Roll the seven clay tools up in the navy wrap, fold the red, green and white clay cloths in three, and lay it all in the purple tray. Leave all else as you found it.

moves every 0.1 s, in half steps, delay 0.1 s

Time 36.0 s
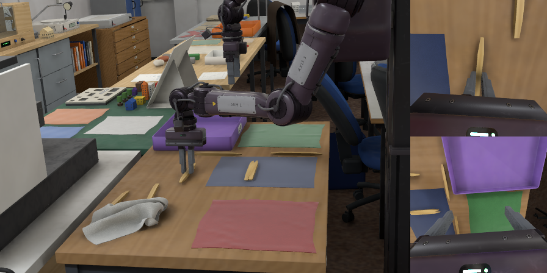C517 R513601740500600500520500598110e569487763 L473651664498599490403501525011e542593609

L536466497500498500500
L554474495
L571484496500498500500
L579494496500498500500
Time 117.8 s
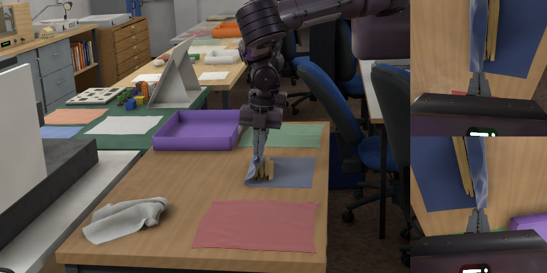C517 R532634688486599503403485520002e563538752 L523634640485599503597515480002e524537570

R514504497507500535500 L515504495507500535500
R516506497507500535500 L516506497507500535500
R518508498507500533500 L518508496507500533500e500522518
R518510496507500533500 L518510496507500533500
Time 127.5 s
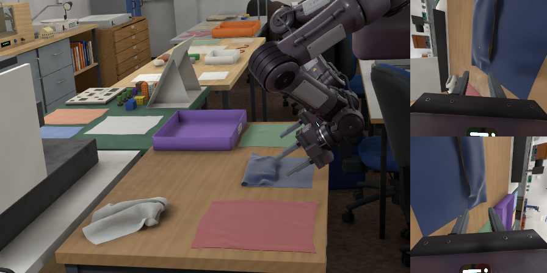C517 R547642686419557516445418512040e559556737 L538642635418555517555583492040e530562582

R486492501495500475500 L511496492518486490500
R484490501494500471500 L512496489522484487500
R484490499493500469500 L514496489524482487500
R485490499493500469500e546502554 L516496490524480487500
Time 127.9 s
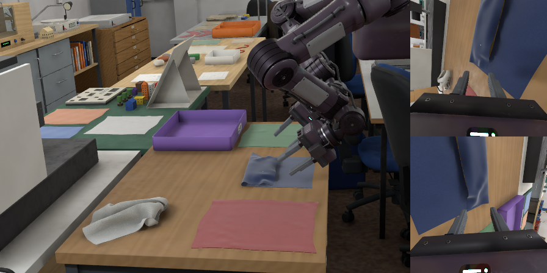C517 R543640686432572514429431515063e564551747 L540641633421559517561578511040e529559580

R485488499493500469500e547516541 L514496491522480487500
R484488499493500469500e534516526 L514496489522480487500
R483492495493500469500e512506508 L514496487523480485500
R482494493493500469500 L514498489523480485500
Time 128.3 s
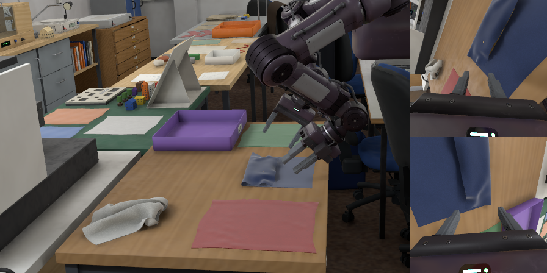C517 R540638687449586510416448517080e571553753 L543641631424564515565570531040e529558578

R485498489493500467500 L514498489522478487500
R487500484493498467500e472482481 L516498489520478488496
R488500482493498469500e462472475 L514500491520478488500
R488500482493500469500e462470473 L516502497522478487500
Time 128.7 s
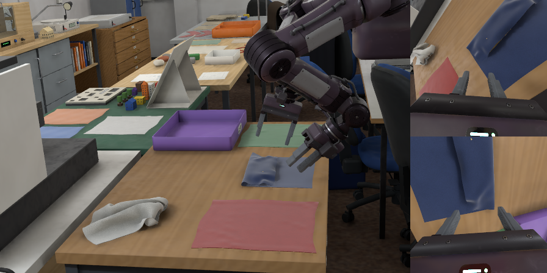C517 R536638684472596505406472519080e568551751 L546640628429569515564555553040e528555576

R487502478494500471500e463472469 L515506501522476487506
R488504470495498475500e458472458 L515510503520476488500
R487508456496496480500e454474446 L515512503520476488500
R486510444498496488500e459490439 L515512505520476490500
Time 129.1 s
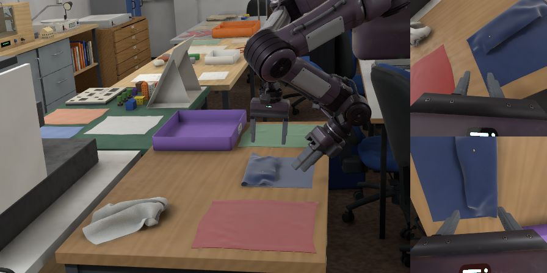C517 R533639678496600501402496518080e556544741 L549642628434574514556537574036e528555575

R487514437499496494500e467504437 L515512505520476490500
R490518441 L517510505520476488500
R493526457500498500500 L517510505518476488500
R499530476 L516512507518476488500
